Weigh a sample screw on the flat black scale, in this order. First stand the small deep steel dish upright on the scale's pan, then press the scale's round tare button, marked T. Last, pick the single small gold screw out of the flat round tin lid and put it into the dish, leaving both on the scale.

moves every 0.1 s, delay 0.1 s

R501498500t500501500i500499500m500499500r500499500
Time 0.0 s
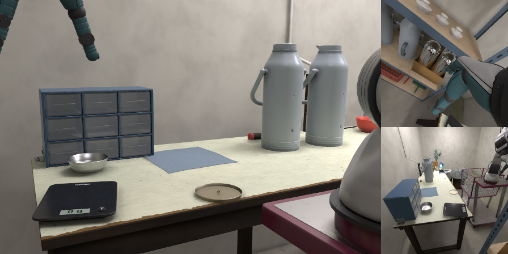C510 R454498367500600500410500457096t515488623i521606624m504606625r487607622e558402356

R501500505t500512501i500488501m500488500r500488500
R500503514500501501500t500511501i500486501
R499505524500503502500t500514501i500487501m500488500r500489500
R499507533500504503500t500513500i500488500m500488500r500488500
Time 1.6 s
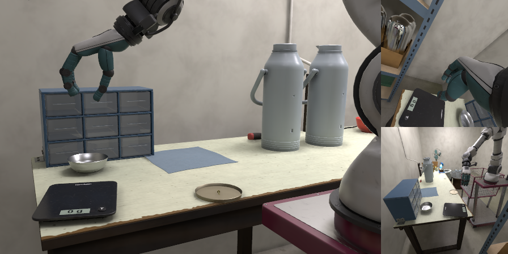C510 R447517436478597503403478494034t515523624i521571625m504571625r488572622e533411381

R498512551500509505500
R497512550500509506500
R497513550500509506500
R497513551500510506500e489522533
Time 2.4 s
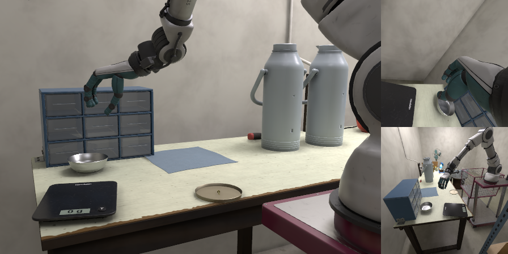C510 R442530481464593510409463520034t515523625i521572625m504571625r488571622e521429407

R496519548500507505500
R496523546501505503500
R495529542501503502500
R495534537
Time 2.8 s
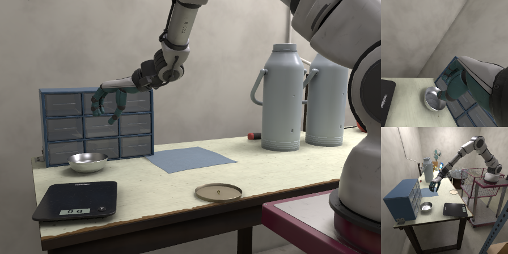C510 R440540502461591513413459528034t515523625i521572625m504571625r488571622e516443421

R495535528
R496533519
R498528511
R499521505
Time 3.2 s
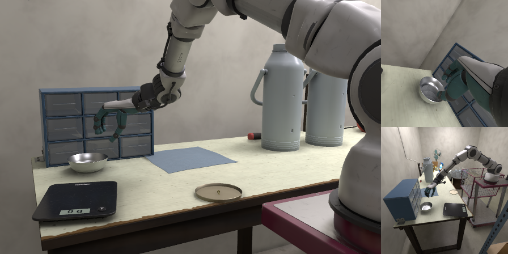C510 R437555514460591513414458528034t515523625i521572625m504571625r488571622e513461432

R500512501
hold
hold
hold
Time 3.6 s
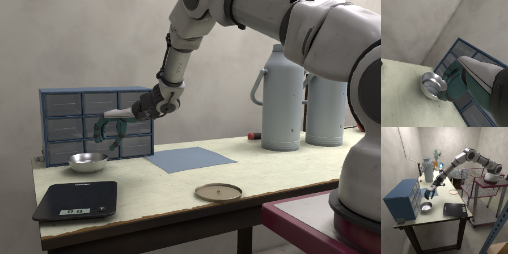C510 R437560514460591513414458528034t515523625i521572625m504571625r488571622e512466434

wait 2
R501496499
hold
R502497499
hold
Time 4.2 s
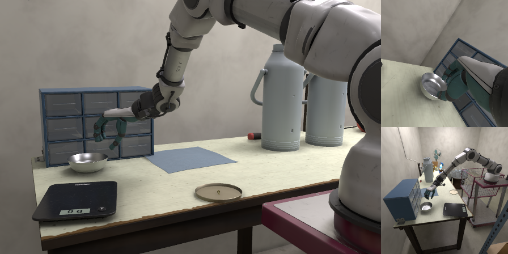C510 R437560514460591513414458528034t515523625i521572625m504571625r488571622e512466434

hold
R500505498
R499514497
R497523497
R496527498
